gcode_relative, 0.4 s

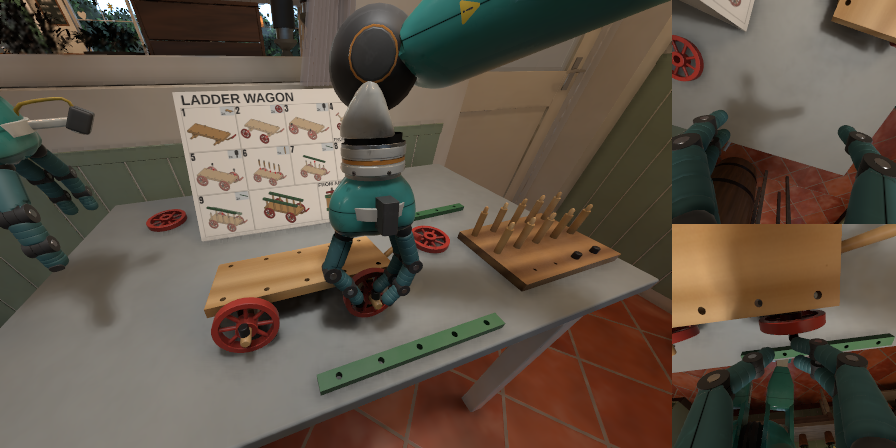R 372 -57 819, -18 -5 -98, 17 -99 2, 19, tips 0 -19 145, 12 15 145, -12 18 146. L 444 326 882, 1 0 -100, -85 -53 0, 122, tips 0 70 145, 12 -69 147, -12 -69 147. Base. Head -3 36. Camera 195 -5 1050, 81 -4 -58, -5 -100 0

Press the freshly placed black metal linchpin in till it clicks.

T1 G91 G1 X0.1 Y0.4 Z-1.5 A0.0 B0.0 C0.0 S22.2
T1 M100 (index) 0.0 3.7 1.8
T2 G91 G1 X0.0 Y0.0 Z0.0 A0.0 B0.0 C0.0 S121.3
